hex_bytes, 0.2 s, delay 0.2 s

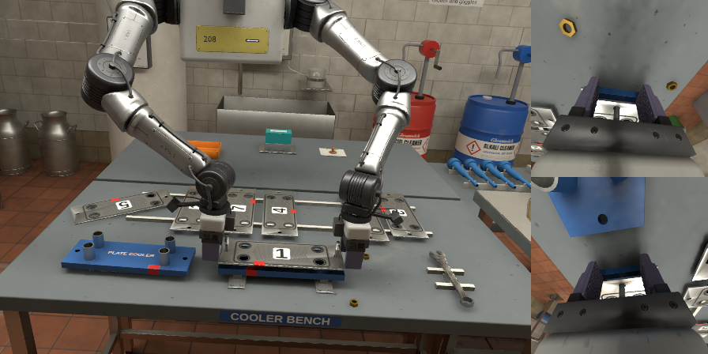R -97 548 852, -4 100 0, 2 0 100, 59. L 230 549 845, 1 100 0, -2 0 -100, 59. Base. Camera 606, 2 39 92, 100 -5 0

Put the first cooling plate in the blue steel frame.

8617FD7208008008005EF8577FC7278008008005EF800800800
